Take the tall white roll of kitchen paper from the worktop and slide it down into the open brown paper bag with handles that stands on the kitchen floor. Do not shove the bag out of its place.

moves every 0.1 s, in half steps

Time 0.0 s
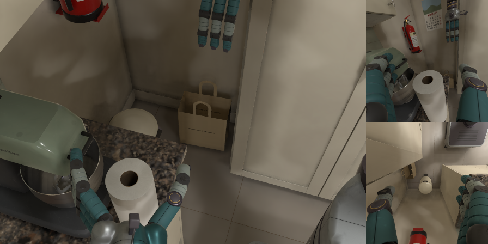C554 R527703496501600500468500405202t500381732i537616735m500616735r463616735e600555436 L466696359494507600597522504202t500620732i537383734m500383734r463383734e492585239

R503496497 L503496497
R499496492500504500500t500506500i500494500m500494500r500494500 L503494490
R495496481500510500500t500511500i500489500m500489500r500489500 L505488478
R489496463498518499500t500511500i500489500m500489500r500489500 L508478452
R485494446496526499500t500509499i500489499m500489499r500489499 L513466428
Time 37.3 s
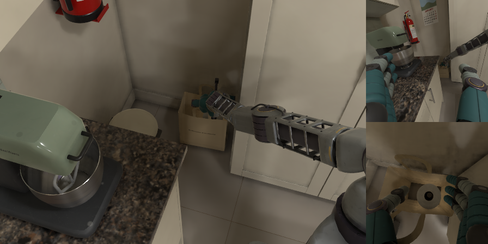C554 R528913578501580560600505492118t500426732i537572735m500572735r463572735e565774446 L475722305494507600597522504202t500620732i537383734m500383734r463383734e525613220

R500466500r500506500
R500446497
R504430495
R499410492
R500398487
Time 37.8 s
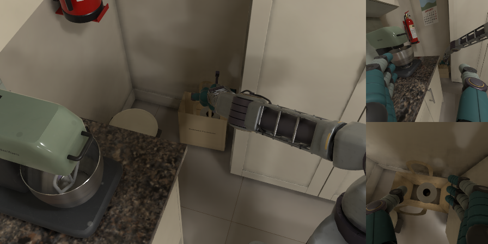C554 R528898578499579561600506493127t500421732i537576735m500576735r463576735e544756444 L475722305494507600597522504202t500620732i537383734m500383734r463383734e525614220

R492392481t500494500i500506500m500506500r500506500
R491392477t500490500i500510500m500510500r500509500
R486396470r500508500
R485402465
R482412462
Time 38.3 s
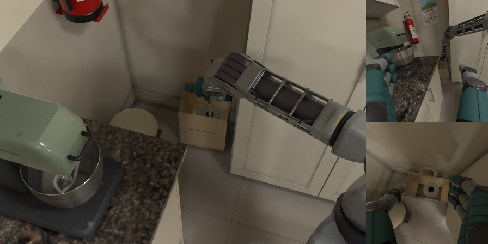C554 R521873570499579561600506493145t500412732i537585735m500586735r463585735e533718450 L475722305494507600597522504202t500620732i537383734m500383734r463383734e525614220

R487422466
R489438473
R495454481
R500474490
hold
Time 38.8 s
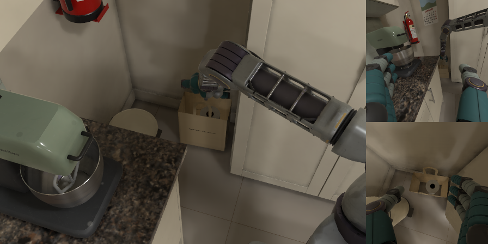C554 R518862564500580560599506492146t500412732i537586735m500586735r463585735e528703445 L475722305494507600597522504202t500620732i537383734m500383734r463383734e525614220

hold
hold
hold
hold
R504494498
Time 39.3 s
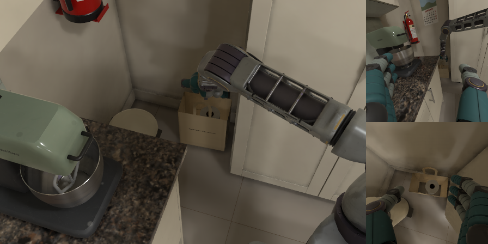C554 R518862565501580560599505491146t500412732i537586735m500586735r463585735e526704444 L475722305494507600597522504202t500620732i537383734m500383734r463383734e525613220

hold
R503492497
hold
hold
R503496500
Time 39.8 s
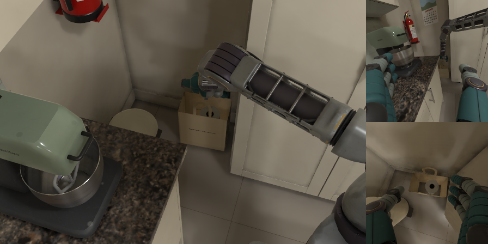C554 R518861565501580560599505491146t500412732i537586735m500586735r463585735e527703444 L475722305494507600597522504202t500620732i537383734m500383734r463383734e525613220

hold
hold
hold
hold
hold
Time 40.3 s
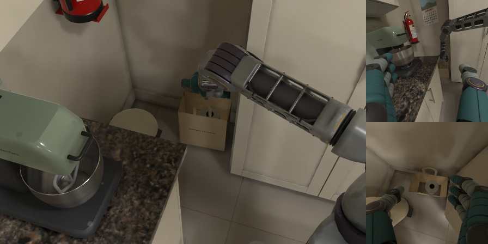C554 R518861565501580560599505491146t500412732i537586735m500586735r463585735e527703444 L475722305494507600597522504202t500620732i537383734m500383734r463383734e525613220

done
